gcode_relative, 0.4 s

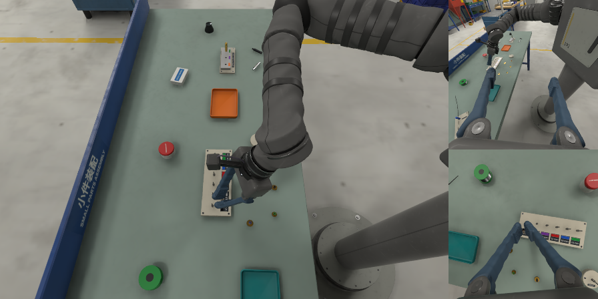R 537 -326 80, 47 -10 -88, -20 -98 0, 5. L 376 115 332, -26 -87 -41, -91 37 -21, 124. Camera 610 -148 673, -22 -44 -87, -88 47 -2

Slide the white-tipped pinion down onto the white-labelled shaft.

T1 G91 G1 X5.2 Y-23.5 Z-14.1 A-0.1 B-0.2 C-0.6 S0.0
